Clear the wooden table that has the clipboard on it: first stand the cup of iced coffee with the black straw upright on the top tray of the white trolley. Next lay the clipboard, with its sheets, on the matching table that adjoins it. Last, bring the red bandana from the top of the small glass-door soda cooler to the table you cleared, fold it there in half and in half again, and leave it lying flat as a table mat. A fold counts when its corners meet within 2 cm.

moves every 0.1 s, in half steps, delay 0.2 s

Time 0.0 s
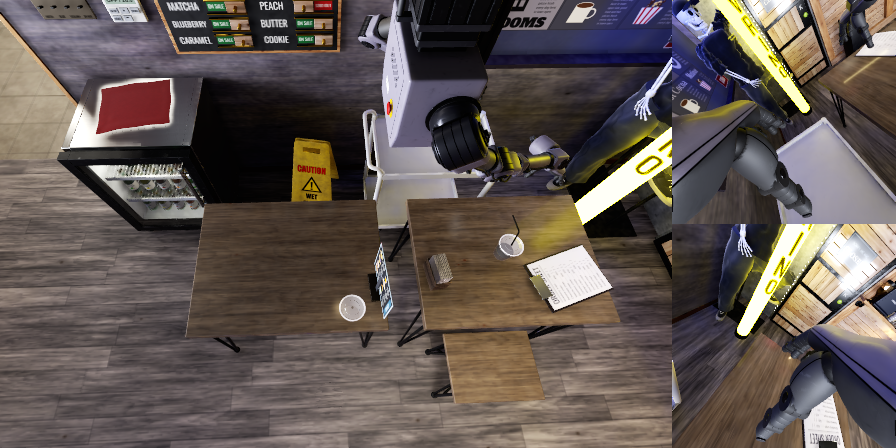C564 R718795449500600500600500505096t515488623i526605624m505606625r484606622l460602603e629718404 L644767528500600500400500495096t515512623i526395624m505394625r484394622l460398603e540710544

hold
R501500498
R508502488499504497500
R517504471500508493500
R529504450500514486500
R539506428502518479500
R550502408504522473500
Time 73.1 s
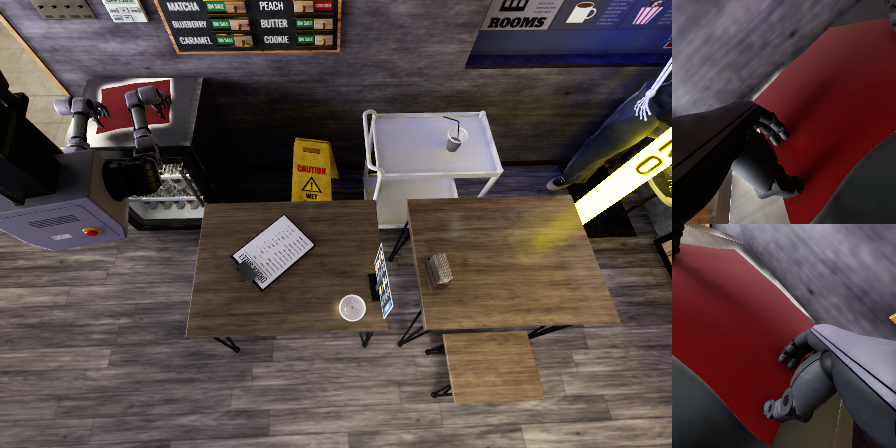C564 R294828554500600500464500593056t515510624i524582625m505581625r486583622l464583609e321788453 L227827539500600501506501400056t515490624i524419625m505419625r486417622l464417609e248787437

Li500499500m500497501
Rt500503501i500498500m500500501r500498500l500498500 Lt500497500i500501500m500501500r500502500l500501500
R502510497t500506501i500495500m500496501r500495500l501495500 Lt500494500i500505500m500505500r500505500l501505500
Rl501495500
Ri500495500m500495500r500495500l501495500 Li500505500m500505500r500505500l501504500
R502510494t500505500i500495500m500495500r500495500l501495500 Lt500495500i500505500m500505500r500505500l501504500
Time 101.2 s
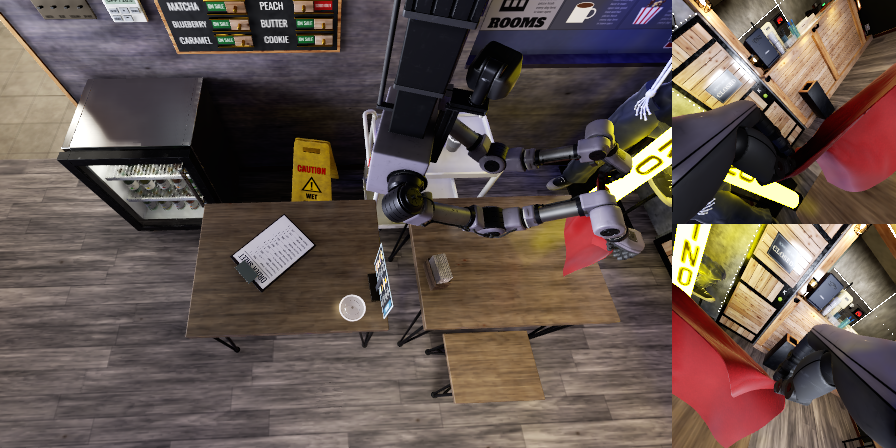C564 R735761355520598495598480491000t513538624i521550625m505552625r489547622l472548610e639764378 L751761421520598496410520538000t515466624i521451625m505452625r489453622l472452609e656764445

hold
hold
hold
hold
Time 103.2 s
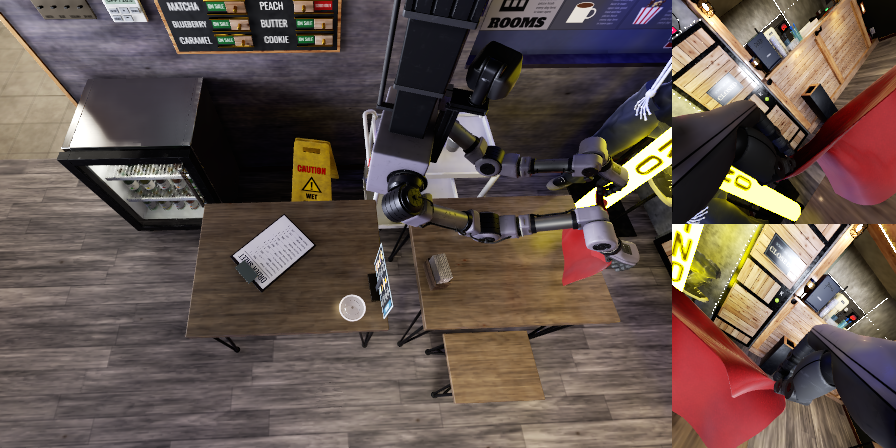C564 R744778349528596493596472492000t513538624i521550625m505552625r489547622l472548610e636771374 L760779414528596493412528538000t515465624i521450625m505452625r489453622l472452609e654770445

R520582485496500488500 L520582485496500488500
R512580489497500491500 L512580489497500491500
R502576494499500494500 L502574497
R489574498500500500500 L488574499500500500500
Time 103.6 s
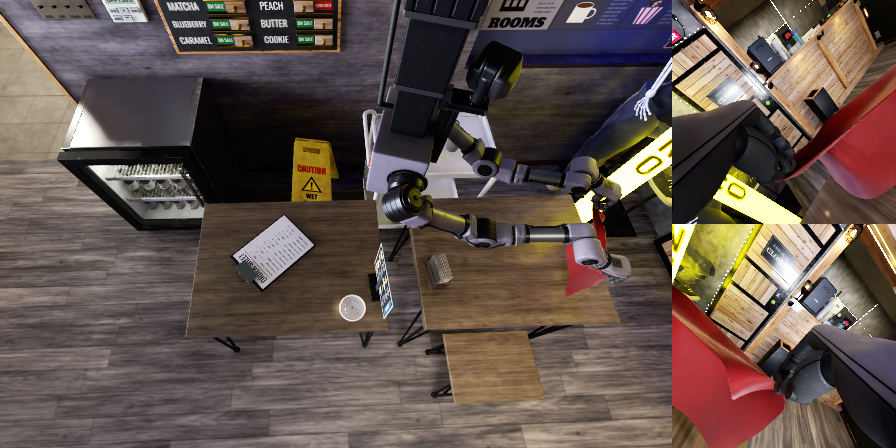C564 R749795344535593491593464493000t513538624i521550625m505552625r489547622l472548610e634775372 L766795410536593491415536538000t515465624i521450625m505452625r489453622l472452609e652773446

R472568503502500508500 L472568505502500508500
R460558509504500515500 L460560509503500517500
R453556512505500521500 L454556510505500521500
R453554512505500521500 L452554511507500522500
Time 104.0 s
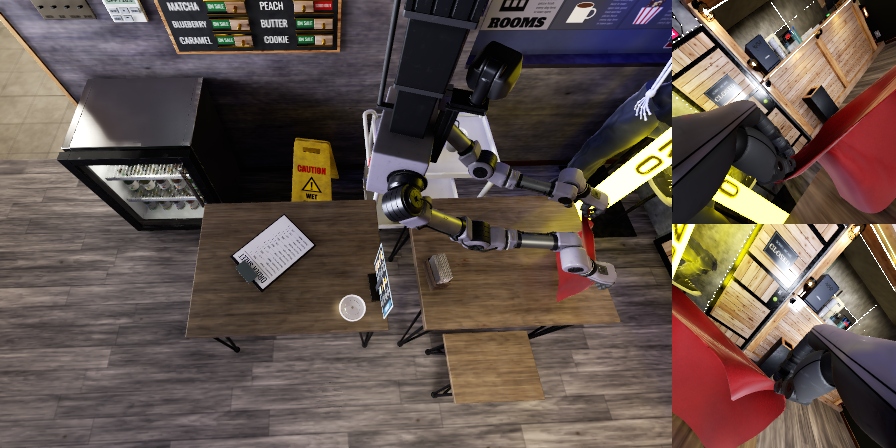C564 R746810344533594491594466493000t513538624i521550625m505552625r489547622l472548610e630782373 L762810410533594491414534537000t515465624i521450625m505452625r489453622l472452609e648779446

R452556511504500522500 L452556511505500521500
R452556511504500522500 L453554512505500521500
R453554512506500523500 L453554512506500523500
R454550510506500523500 L453550512506500526500
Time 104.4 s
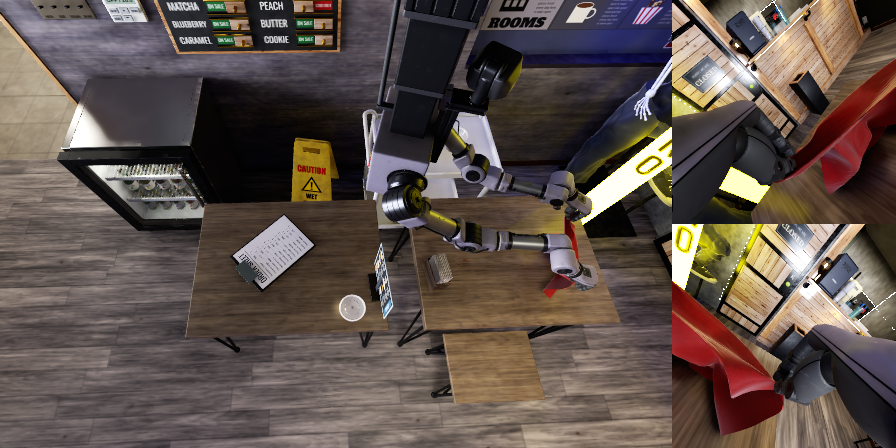C564 R736821347519598495598481492000t513538624i521550625m505552625r489547622l472548610e626787374 L752822412519598495410520538000t515465624i521450625m505452625r489453622l472452609e644785447

R457544510506500526500 L456544511506500526500
R456542511507500529500 L457540510505500528500
R457538510507500529500 L457538510507500529500
R457538510507500529500 L459538511507500529500
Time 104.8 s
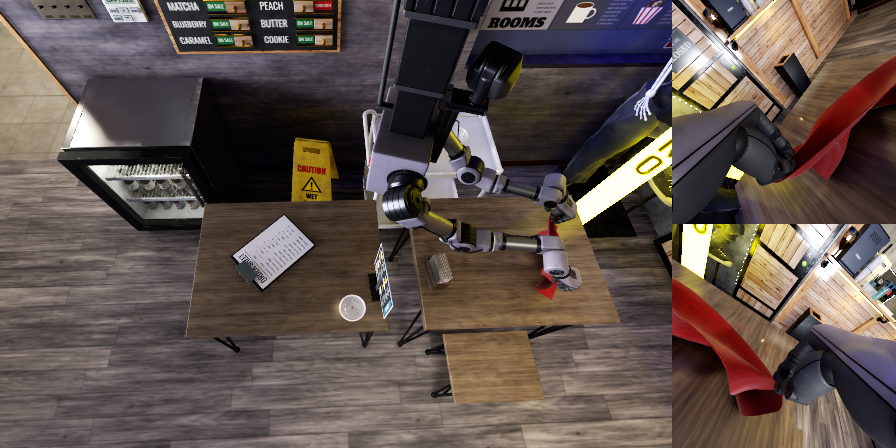C564 R726832350501600499600498491000t513538624i521550625m505552625r489547622l472548610e624790375 L742832415502600500408502539000t515465624i521451625m505452625r489453622l472452609e642787447

R456538509506500531500 L456538511509500530500
R457538510506500531500 L456538511507500529500
R463532509506500526500 L464530510505500525500
R474522506505500518500 L474524506504500519500
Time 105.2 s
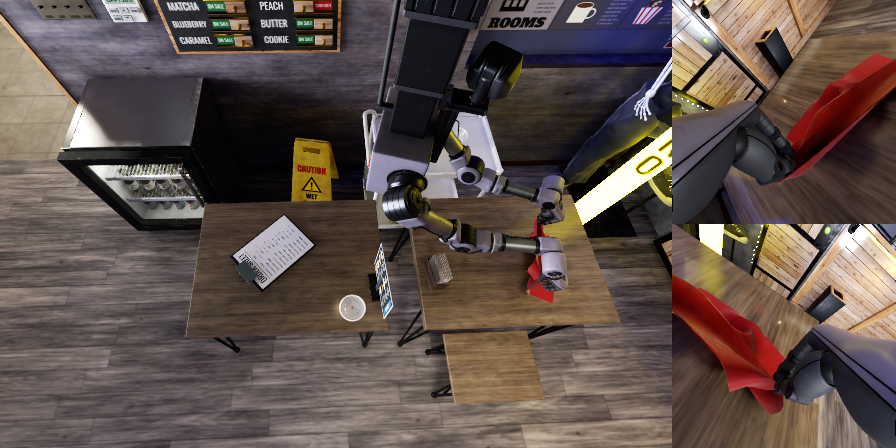C564 R716840352481598504598519492000t513538624i521550625m505552625r489547622l472548610e625789374 L732840418481598505410481538000t515465624i521451625m505452625r489453622l472452609e642787447

R486512503503500509500 L486512503
L494504501502502504500
hold
hold
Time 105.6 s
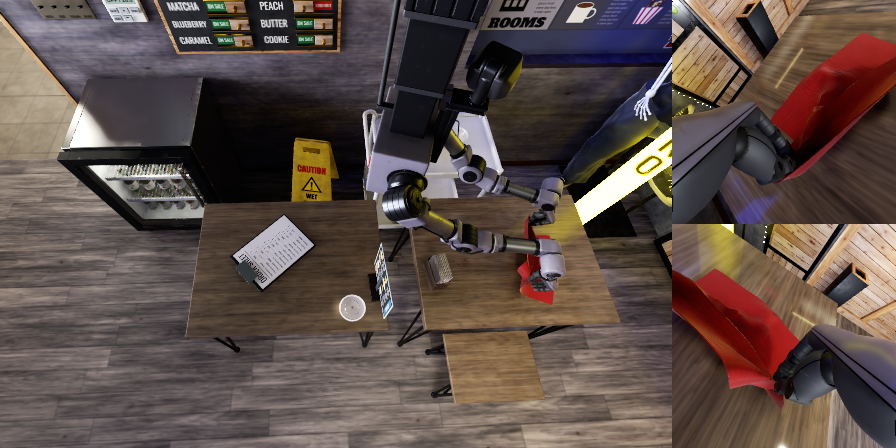C564 R710844353470595508595530492000t513538624i521550625m505552625r489547622l472548610e625788374 L727844419470595507412470538000t515465624i521451625m505452625r489453622l472452609e643786448

hold
hold
B496500500
B484500500
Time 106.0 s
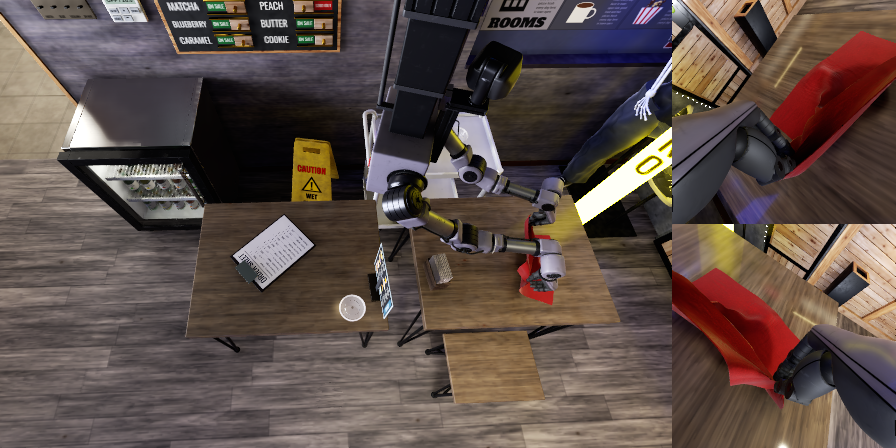C564 R710844353470595508595530492000t513538624i521550625m505552625r489547622l472548610e625788374 L727844419470595508413469538000t515465624i521451625m505452625r489453622l472452609e644786447

B468500500
L491506503 B454500500
B445500500
B443500500
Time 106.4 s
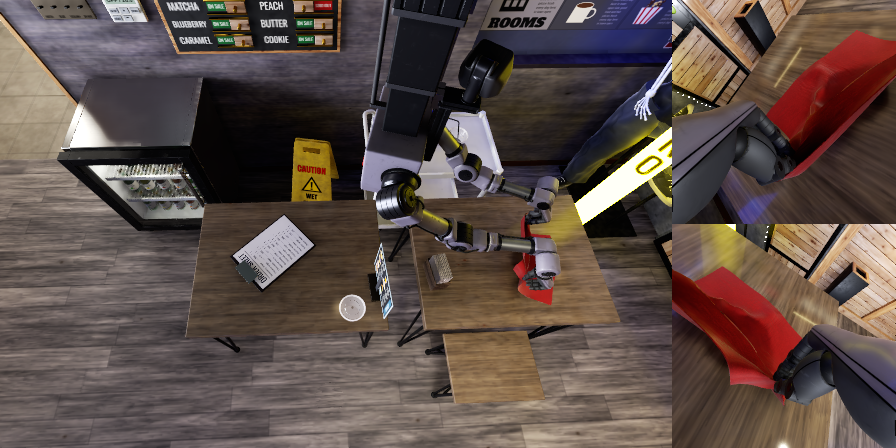C564 R700844356470595508595530492000t513538624i521550625m505552625r489547622l472548610e615788376 L717844421470595508413469538000t515465624i521451625m505452625r489453622l472452609e633786450

B450500500
B462500500
B479500500
hold
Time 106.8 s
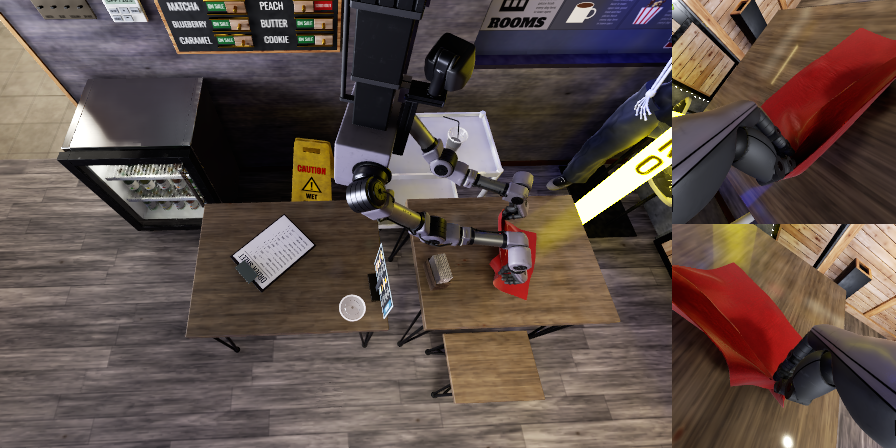C564 R679844361470595508595531492000t513538624i521550625m505552625r489547622l472548610e594788381 L695844427470595508413469538000t515465624i521451625m505452625r489453622l472452609e613786455

hold
hold
hold
hold
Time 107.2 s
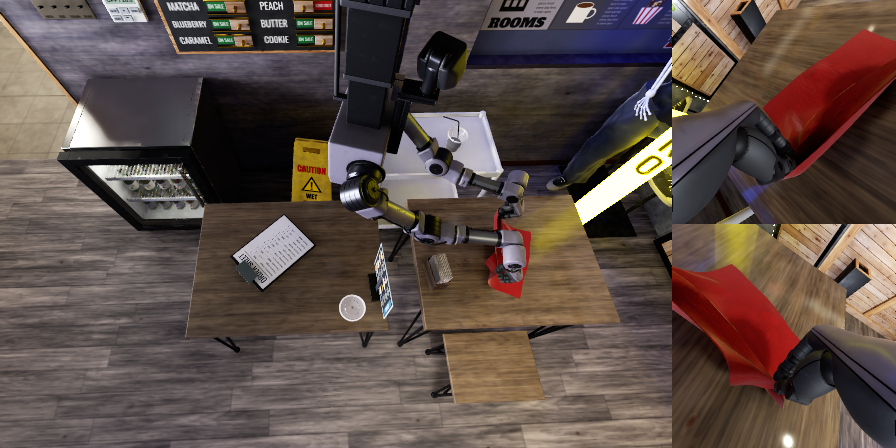C564 R679843361470595507595530492000t513538624i521550625m505552625r489547622l472548610e593788382 L695843427470595508413470538000t515465624i521451625m505452625r489453622l472452609e611786456

hold
hold
hold
hold
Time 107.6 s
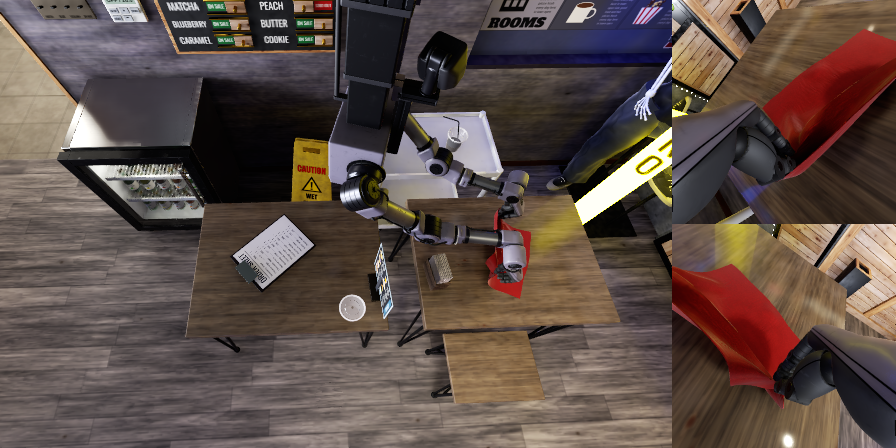C564 R678844361470595508595530492000t513538624i521550625m505552625r489547622l472548610e593788382 L695844427470595508413469538000t515465624i521451625m505452625r489453622l472452609e611786456

R494508498501500503500 L494508498501500503500
R489516498501500506500 L489516498
R483526496503500507500 L485526494501500506500
R478532493502500508500 L480532494502500508500
